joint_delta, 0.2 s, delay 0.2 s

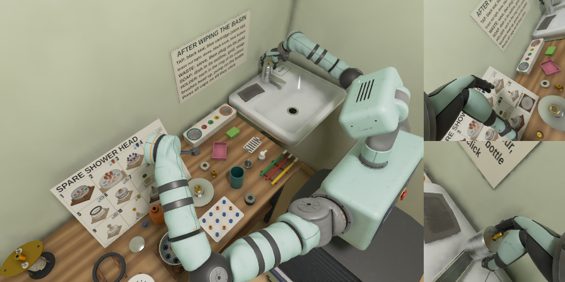R joints 69 59 -27 68 87 -84 30, 696 -370 159, 4 -1 -100, 99 15 3, 49, tips 6 11 104, 20 72 106, 7 72 106. L joints 73 100 -32 99 130 -89 32, 518 381 315, 0 0 -100, -94 34 0, 81, tips 13 10 103, 18 -89 104, 3 -90 105. Torso joints 166. Base. Camera 101 564 968, 45 -40 -80, -69 -72 -4

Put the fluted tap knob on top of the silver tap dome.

R499498499499495504499512t507491500i500503499m498504500 L502495498496497497501500 B500500500
